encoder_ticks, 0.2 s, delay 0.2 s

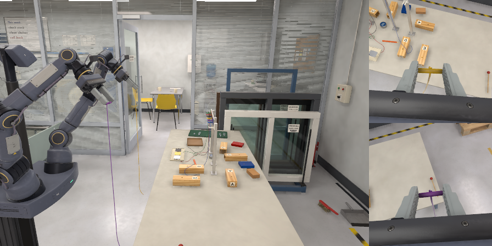R joints 11 22 70 55 107 -95 36, 534 -213 1454, 69 -14 -71, -20 -98 0, 39. L joints 14 29 87 55 93 -102 38, 536 212 1454, 70 14 -71, 20 -98 1, 39. Torso joints 581. Base. Camera 911 -1161 1637, -7 96 -27, 100 7 1
2170,2302,2841,2673,3263,969,2462,39,2210,2381,3040,2675,3108,888,2484,39,581,0,0,2048

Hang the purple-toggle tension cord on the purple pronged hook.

2168,2304,2840,2672,3262,969,2462,29,2210,2382,3039,2674,3107,889,2483,0,581,13,29,2048
